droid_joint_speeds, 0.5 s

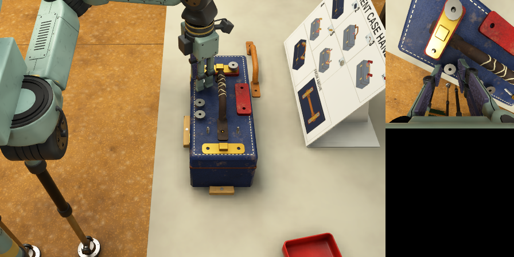R joints -87 106 67 114 66 103 -58, 587 177 955, 0 0 -100, 42 -91 0, 33. Torso joints 577. Base. Camera 521 -524 1639, 4 62 -78, 100 -8 -1

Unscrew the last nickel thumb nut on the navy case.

[0.02, 0.06, -0.07, -0.08, -0.07, 0.06, 0.04, 0.73, 0.000, 0.000, 0.000, 0.000]
